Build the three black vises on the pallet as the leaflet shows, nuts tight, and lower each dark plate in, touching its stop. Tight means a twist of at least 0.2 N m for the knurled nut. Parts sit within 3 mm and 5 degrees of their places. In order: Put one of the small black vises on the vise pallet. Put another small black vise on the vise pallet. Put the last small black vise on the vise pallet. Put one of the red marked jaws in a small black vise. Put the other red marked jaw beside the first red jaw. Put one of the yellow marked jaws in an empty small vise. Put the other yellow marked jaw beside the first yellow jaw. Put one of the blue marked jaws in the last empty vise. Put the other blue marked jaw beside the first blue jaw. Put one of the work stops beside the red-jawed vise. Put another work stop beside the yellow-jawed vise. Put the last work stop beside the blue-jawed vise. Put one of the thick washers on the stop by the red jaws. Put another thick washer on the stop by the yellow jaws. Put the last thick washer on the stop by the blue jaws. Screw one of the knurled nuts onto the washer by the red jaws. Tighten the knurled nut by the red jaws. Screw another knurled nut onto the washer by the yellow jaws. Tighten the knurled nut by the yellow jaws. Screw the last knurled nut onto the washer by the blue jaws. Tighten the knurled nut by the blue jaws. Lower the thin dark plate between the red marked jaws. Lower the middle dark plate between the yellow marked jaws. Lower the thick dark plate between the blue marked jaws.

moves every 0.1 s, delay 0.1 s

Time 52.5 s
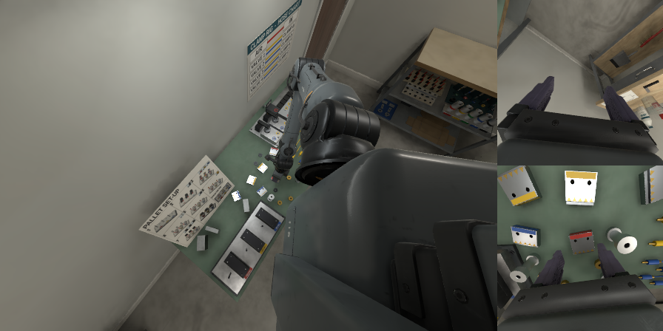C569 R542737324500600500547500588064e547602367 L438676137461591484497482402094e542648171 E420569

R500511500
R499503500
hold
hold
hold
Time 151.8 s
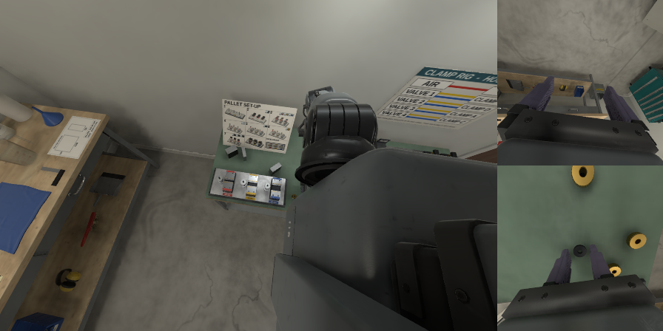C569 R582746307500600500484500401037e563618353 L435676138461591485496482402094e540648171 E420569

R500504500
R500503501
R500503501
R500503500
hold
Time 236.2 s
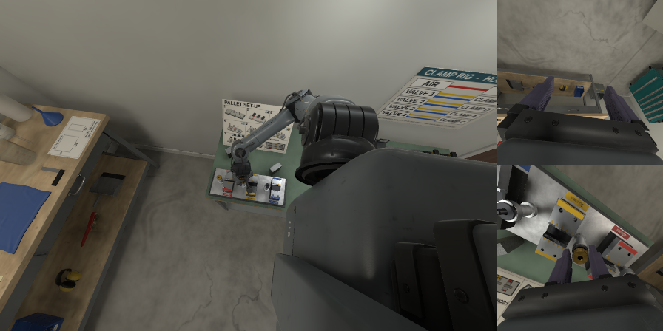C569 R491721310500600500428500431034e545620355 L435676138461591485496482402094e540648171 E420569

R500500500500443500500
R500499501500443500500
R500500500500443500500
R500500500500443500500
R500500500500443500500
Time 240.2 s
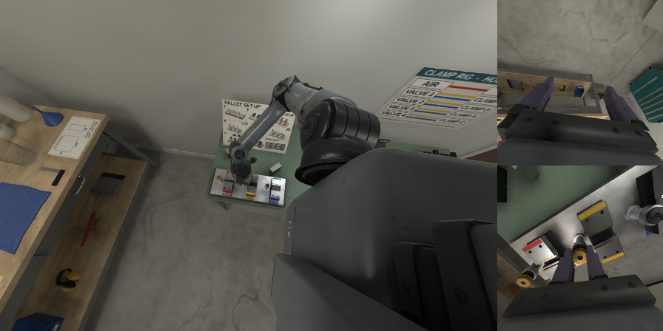C569 R491721311500600500577500436026e538615359 L435676138461591485496482402094e540648171 E420569

R499500499500557500500e507506496
R499500499500557500500
R499500499500557500500
R499500499500558500500
R499500500500557500500
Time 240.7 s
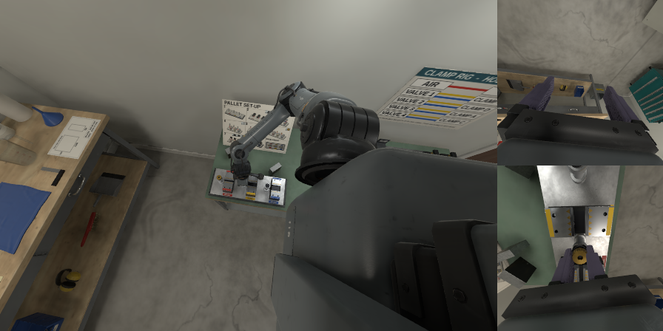C569 R491721310500600500478500403026e543619356 L435676138461591485496482402094e540648171 E420569

R499500500500557500500
R499500500500553500500e509507493
R499500500500533500500
hold
hold
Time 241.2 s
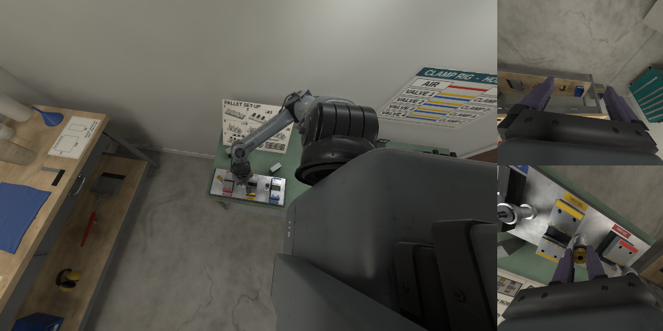C569 R491721310500600500412500452026e547622353 L435676138461591485496482402094e540648172 E420569

R500500500500500500500
R500500500500500500515
R500500500500500500508
hold
hold
R500500500500496500500
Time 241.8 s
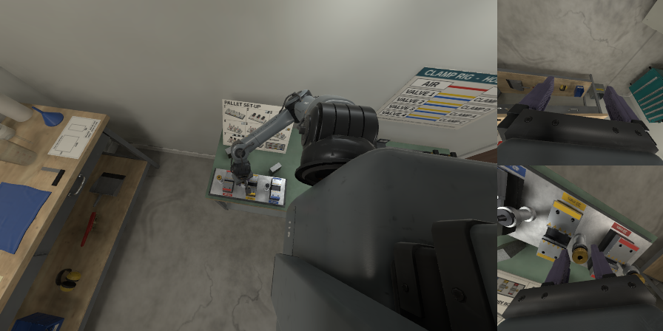C569 R491721310500600500412500452034e547622353 L435676138461591485496482402094e540648171 E420569

R500500500500476500500
R500500500500454500500
R499500501500444500500
R500500500499443500500
R500500500500443500500
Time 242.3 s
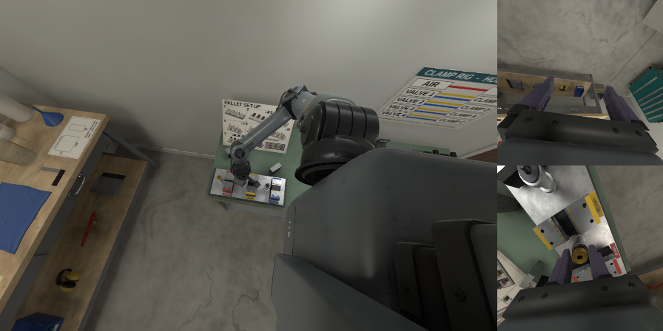C569 R491721310500600500474500403034e542619357 L435676138461591485496482402094e540648171 E420569

R500500500500443500500
R500500500500443500500
R500500501500443500500
R501500500500443500500
R500500499500443500500e488492505
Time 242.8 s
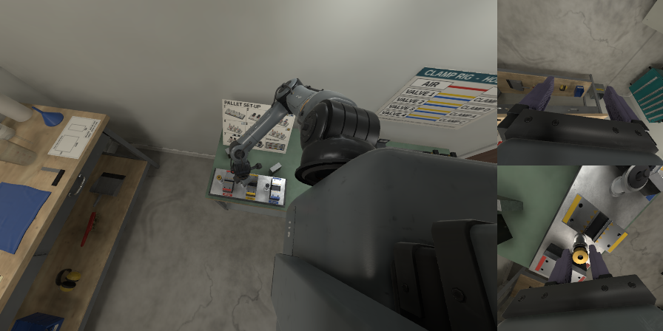C569 R491721311500600500567500426034e538616359 L435676138461591485496482402094e540648171 E420569

R500500500500443500500
R500499501500443500500
R501500500500443500500
R500500499500443500500
R500500499500442500500
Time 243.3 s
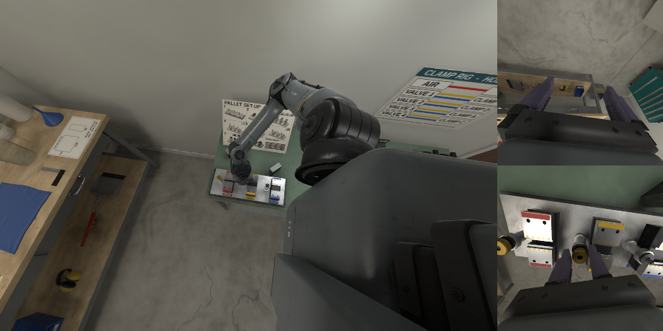C569 R491721310500600500593500536034e532611362 L435676138461591485496482402094e540648171 E420569

R500500500500443500500
R500500500500443500500
R499500500500443500500
R500500500500443500500
R501500500500443500500
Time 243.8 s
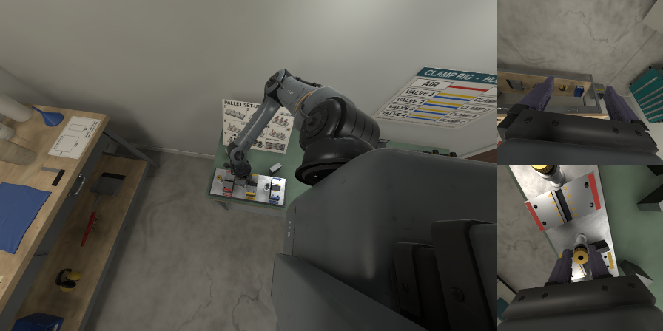C569 R491721310500600500510500600034e528609363 L435676138461591485496482402094e540648171 E420569

R500500500500443500500
R499500500500447500466
R500500500500467500500
hold
hold
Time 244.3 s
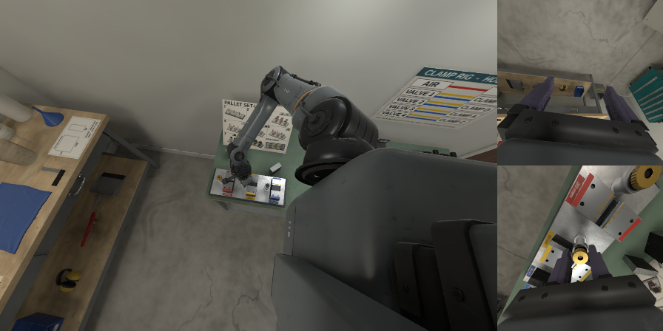C569 R491721310500600500441500581026e525607363 L435676138461591485496482402094e540648171 E420569

R500500500500500500500
hold
R500500500500504500500
R500500500500524500500e500500500
R500500500500546500500
R501500500500556500500
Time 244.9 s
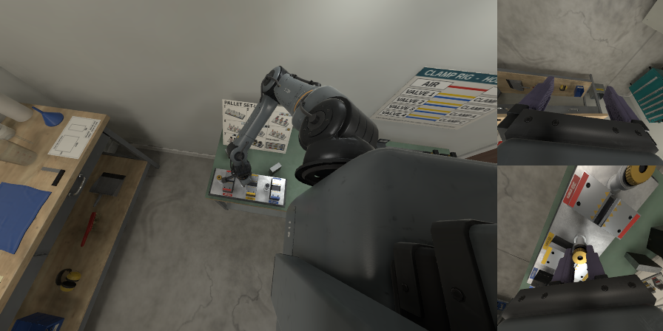C569 R491721310500600500463500593026e526608363 L435676138461591485496482402094e540648172 E420569

R501500500500557500500
R501500500499557500500
R501500499500557500500
R500500499500557500500
R500500499500557500500
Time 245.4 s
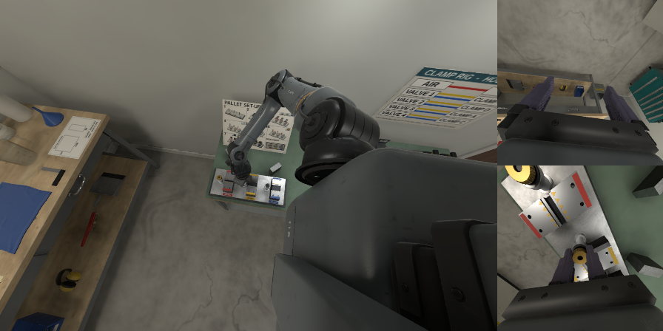C569 R491721311500600500566500575026e531611362 L435676138461591485496482402094e540648172 E420569

R500500499500557500500
R500500499500557500500e506504498
R500500499500558500500
R500500499500558500500
R500500499500557500500
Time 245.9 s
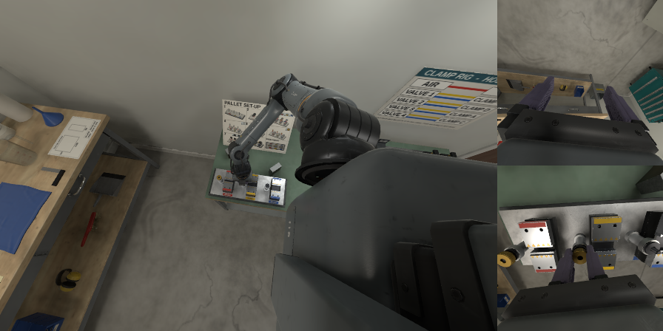C569 R491721311500600500597500475026e535614360 L435676138461591485496482402094e540648172 E420569

R500500499500557500500
R500500499500557500500
R499500499500557500500
R499500499500557500500e508506496
R499500499500557500500
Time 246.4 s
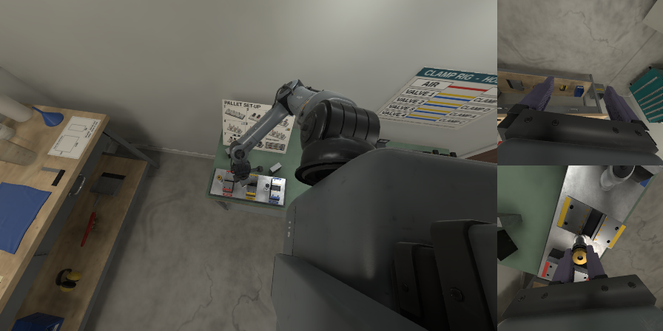C569 R491721311500600500522500402026e540617358 L435676138461591485496482402094e540648172 E420569

R499500499500557500500
R499500500500558500500
R499500500500558500500
R499500500500553500500
R499500500500532500500
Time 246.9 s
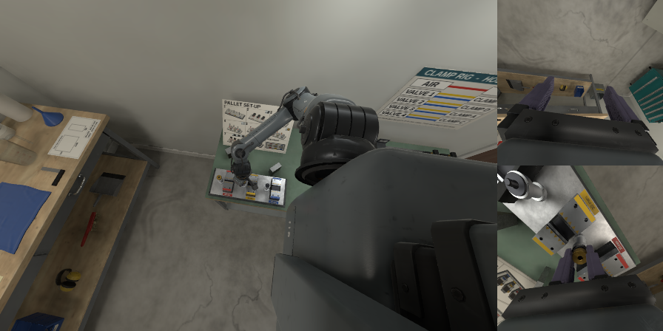C569 R491721310500600500423500436026e547622354 L435676138461591485496482402094e540648172 E420569

R500500500500511500500
hold
hold
R500500500500500500515
R500500500500500500508
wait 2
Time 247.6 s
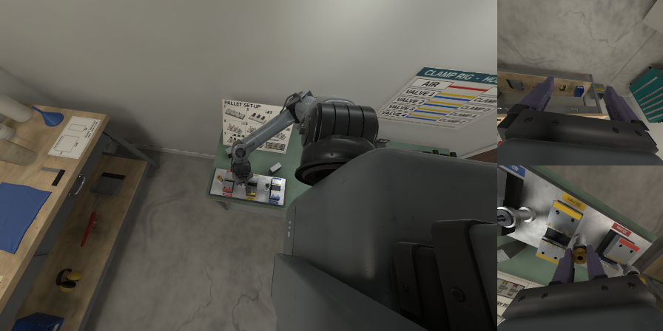C569 R491721310500600500412500452026e548622353 L435676138461591485496482402094e540648171 E420569

hold
hold
R500500500500496500500
R500500500500475500500e491495506
R499500500500454500500
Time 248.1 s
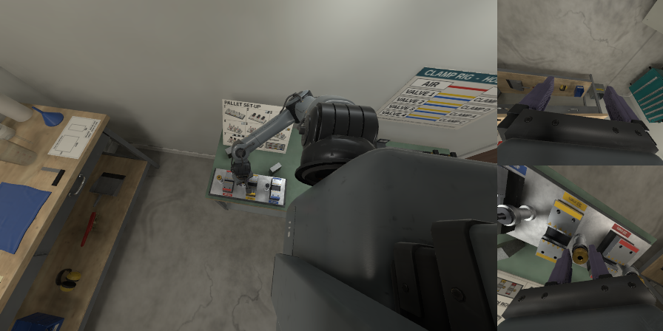C569 R491722310500600500422500438034e546621354 L435676138461591485496482402094e540648171 E420569

R499499501500445500500
R501500500500443500500
R500500500500443500500
R500500500500443500500
R500500500500443500500
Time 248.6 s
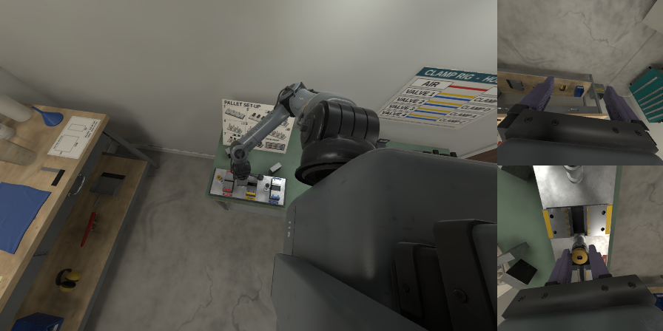C569 R491721310500600500518500402034e540617358 L435676138461591485496482402094e540648171 E420569

R500500500500443500500
R500500500500443500500
R500500500500443500500e489492505
R500500500500443500500
R500499501500443500500
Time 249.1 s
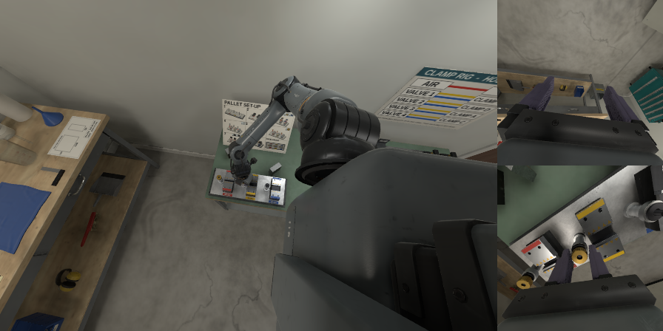C569 R491721310500600500596500472034e534613360 L435676138461591485496482402094e540648171 E420569

R501500500500443500500
R500500500500443500500
R500500500500443500500
R500500500500443500500
R500500500500443500500
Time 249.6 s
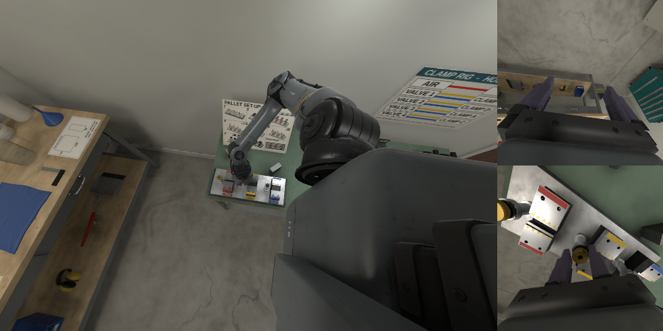C569 R491721311500600500569500573034e530611362 L435676138461591485496482402094e540648171 E420569

R499500500499443500500
R500500500499443500500
R501500500500443500500e489493502
R500500500500443500500
R499499500500447500466
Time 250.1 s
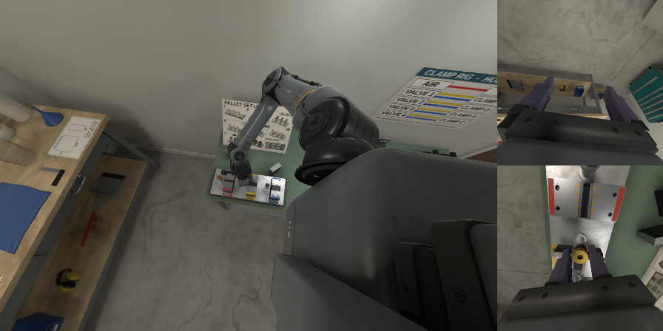C569 R491721310500600500467500594034e525607363 L435676138461591485496482402094e540648171 E420569

R501500500500467500500
R501500499500489500500
R500500500
hold
hold
R500500500500504500500
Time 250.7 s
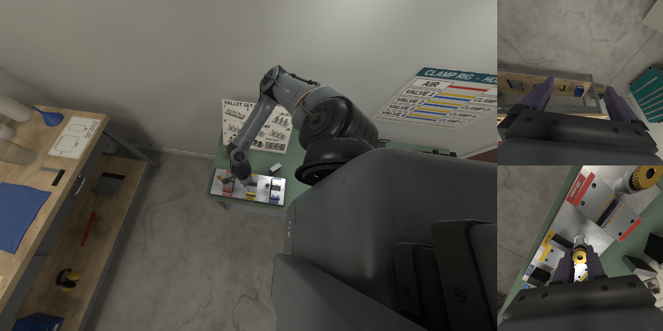C569 R491721311500600500441500580025e524607363 L435676138461591485496482402094e540648171 E420569

R500500500500524500500
R500500500500546500500
R500500500500556500500
R500500500500557500500
R500500500500557500500
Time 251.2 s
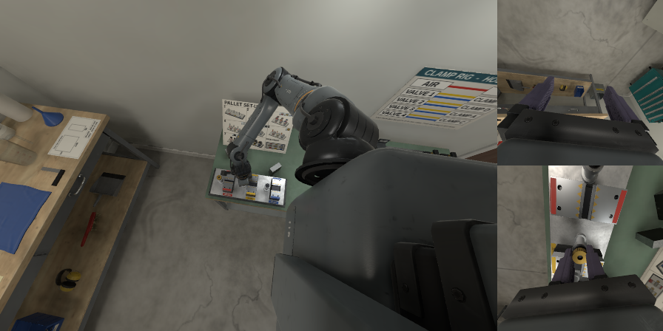C569 R491721311500600500506500600025e528609362 L435676138461591485496482402094e540648172 E420569

R500500500500557500500
R500500499500557500500
R500500499500557500500
R500500499500557500500e506504498
R500500499500557500500
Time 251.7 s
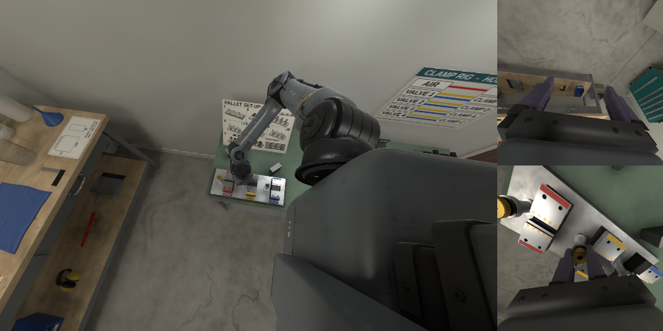C569 R491721311500600500592500540025e532612361 L435676138461591485496482402094e540648172 E420569

R500500499500558500500
R500500499500557500500
R500500499500557500500
R500500499500557500500
R500500499500557500500
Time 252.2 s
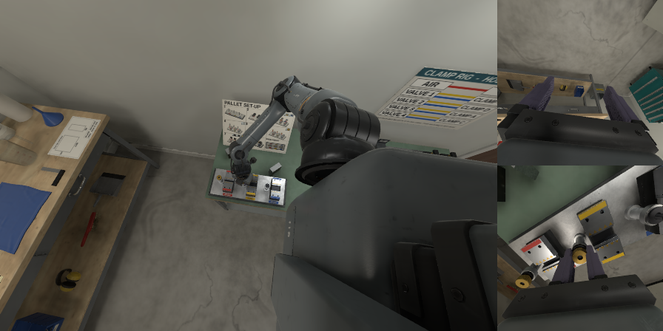C569 R491722311500600500577500436025e538615359 L435676138461591485496482402094e540648172 E420569

R500500499500557500500e507506496
R500500499500557500500
R500500499500557500500
R500500500500558500500
R500500500500558500500
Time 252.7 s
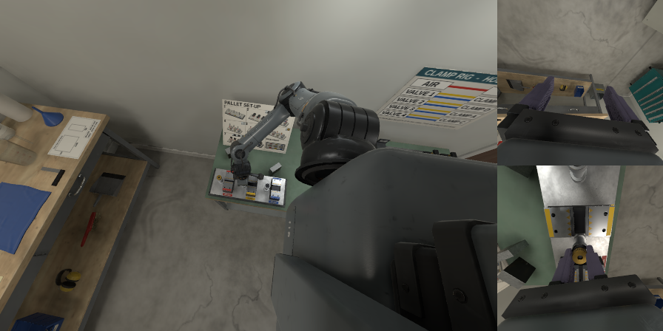C569 R491721311500600500478500402025e543619356 L435676138461591485496482402094e540648171 E420569

R500500500500557500500
R500500500500553500500e509507493
R500500500500533500500
hold
hold
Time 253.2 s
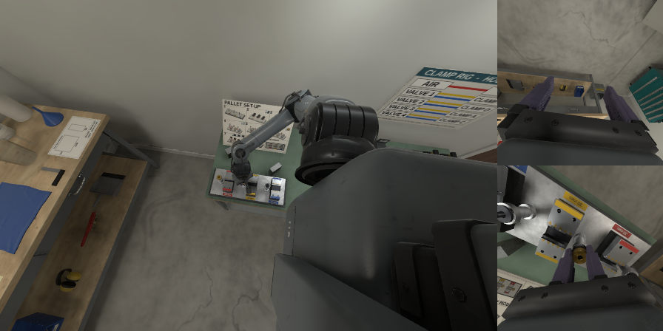C569 R491722311500600500412500452025e547622353 L435676138461591485496482402094e540648171 E420569

hold
R500500500500500500514
R500500500500500500508
hold
hold
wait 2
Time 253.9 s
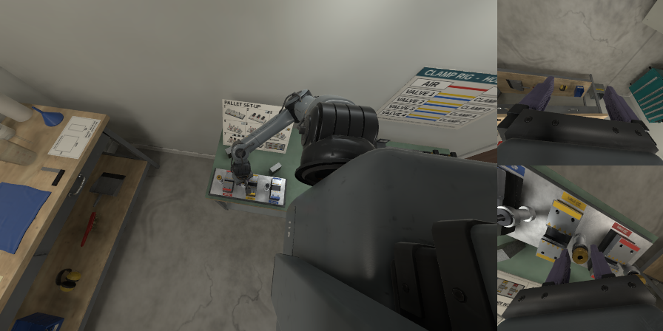C569 R491722311500600500412500452033e547622353 L435676138461591485496482402094e540648171 E420569

R500500500500487500500
R500500500500464500500
R499500500500448500500
R500500500500443500500
R500500500500443500500
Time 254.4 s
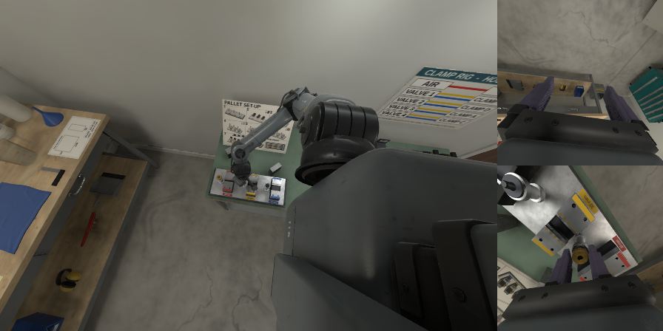C569 R491722310500600500454500411033e543619356 L435676138461591485496482402094e540648171 E420569

R501500500500443500500
R500500500500443500500
R500500500500443499500
R500499500500443499500
R500500500500443500500
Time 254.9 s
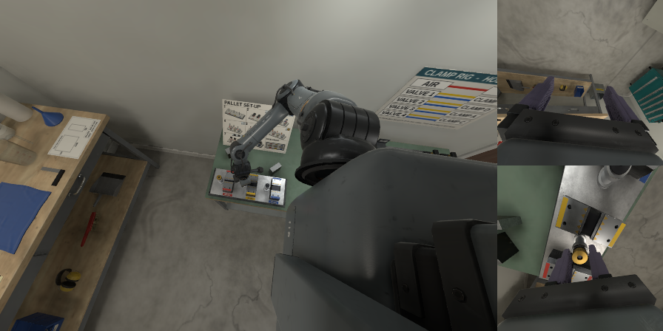C569 R491722310500600500558500419033e537615359 L435676138461591485496482402094e540648171 E420569

R500500500500443500500e489492505
R500500500500443500500
R499500501500443500500
R501500500499443500500
R500500500499443500500
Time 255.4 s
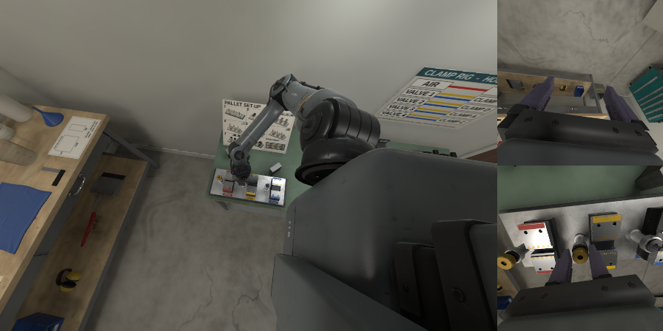C569 R491722311500600500599500515033e532612361 L435676138461591485496482402094e540648171 E420569

R500500500500443500500
R499500500500443500500
R500500500500443500500
R500500500500443500500
R500499499500442500500
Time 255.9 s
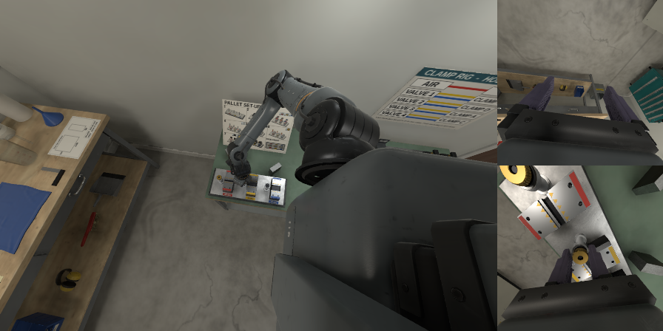C569 R491722311500600500542500591033e529610362 L435676138461591485496482402094e540648171 E420569

R500499500499442500500
R500500500499443500500e490493503
R500500500500457501467
R500500500500480500500
R501500500500495500500
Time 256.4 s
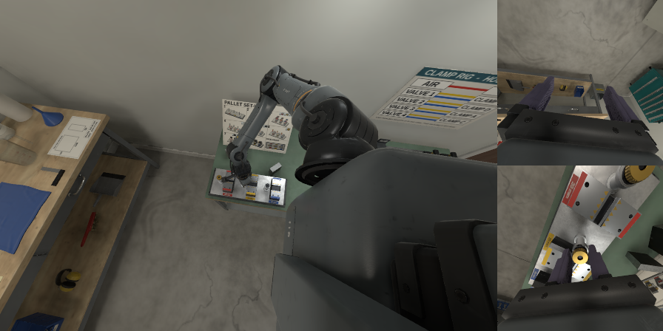C569 R491721310500600500442500581033e524607363 L435676138461591485496482402094e540648171 E420569

hold
hold
hold
hold
hold
R500500500500512500500
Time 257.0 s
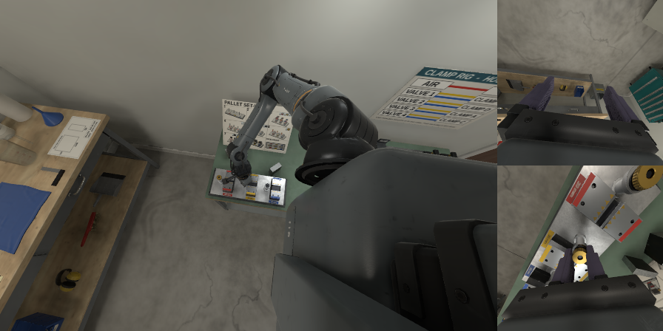C569 R491721310500600500441500580026e524607363 L435676138461591485496482402094e540648171 E420569

R500500500500534500500
R500500500500549500500
R500500500500553500500
R500500500500553500500
R500500500500553500500
